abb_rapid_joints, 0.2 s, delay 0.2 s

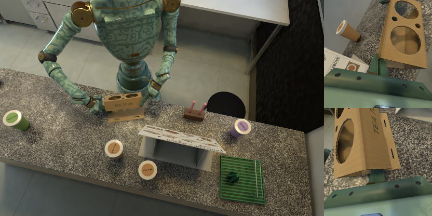R joints 23 56 -39 100 103 -59 124, 441 -242 879, 26 62 -74, 97 -14 22, 0. L joints 19 2 -27 102 60 -76 115, 476 -44 947, 40 -73 -55, -72 11 -68, 2. Torso joints 386. Base. Camera 1026 -148 2052, -40 17 -90, 30 95 5
T_ROB_R: MoveAbsJ [22.8,56.0,-38.6,99.9,103.5,-58.7,124.5], vmax, fine, tool0;
T_ROB_R: g_MoveTo 0.0;
T_ROB_L: MoveAbsJ [19.0,1.9,-26.9,102.3,59.7,-76.5,114.7], vmax, fine, tool0;
T_ROB_L: g_MoveTo 2.4;
Set_torso [386.4];
Set_base [0.0,0.0,0.0];

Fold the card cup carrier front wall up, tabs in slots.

T_ROB_R: MoveAbsJ [23.0,55.2,-39.3,98.8,102.9,-59.3,124.3], vmax, fine, tool0;
T_ROB_R: g_MoveTo 0.3;
T_ROB_L: MoveAbsJ [30.1,0.0,-25.8,87.0,73.4,-88.8,126.6], vmax, fine, tool0;
T_ROB_L: g_MoveTo 0.0;
Set_base [0.1,-0.2,0.0];
